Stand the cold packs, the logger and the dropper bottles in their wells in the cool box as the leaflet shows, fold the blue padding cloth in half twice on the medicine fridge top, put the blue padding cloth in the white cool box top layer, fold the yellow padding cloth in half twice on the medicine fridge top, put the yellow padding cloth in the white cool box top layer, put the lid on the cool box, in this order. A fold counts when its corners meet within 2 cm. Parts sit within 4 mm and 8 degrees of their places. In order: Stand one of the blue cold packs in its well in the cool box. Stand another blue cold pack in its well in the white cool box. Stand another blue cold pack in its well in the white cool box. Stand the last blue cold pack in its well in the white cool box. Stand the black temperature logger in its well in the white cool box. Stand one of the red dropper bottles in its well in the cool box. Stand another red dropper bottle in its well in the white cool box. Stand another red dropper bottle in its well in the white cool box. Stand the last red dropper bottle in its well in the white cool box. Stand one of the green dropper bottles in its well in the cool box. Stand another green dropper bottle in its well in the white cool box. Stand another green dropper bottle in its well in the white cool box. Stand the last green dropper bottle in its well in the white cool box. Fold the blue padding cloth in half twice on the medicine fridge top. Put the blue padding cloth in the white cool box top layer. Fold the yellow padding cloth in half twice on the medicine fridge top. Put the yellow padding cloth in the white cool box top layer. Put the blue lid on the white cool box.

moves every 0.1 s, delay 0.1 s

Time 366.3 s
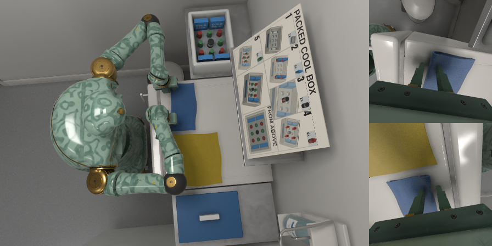C578 R480817314521598502402521495028e488753244 L480817358520598502598480505028e456778426

R489500499500500507500 L489500499499500507500
R490499499500500507500 L490499499499500507500
R492498500499500506500 L492497500500500506500
R495493499499500504500 L495493499500500505500
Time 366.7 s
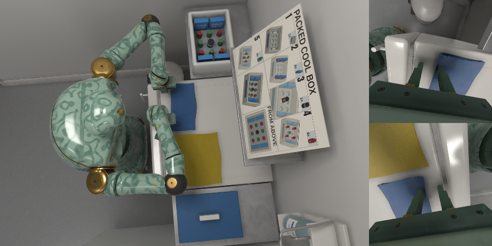C578 R476817314511599502401511495034e488755243 L476817358511599501599489505034e456779426

R498486499500500503500 L498486499500500503500
R499485500500500502500 L499485500500500502500
L500491500
R500498500
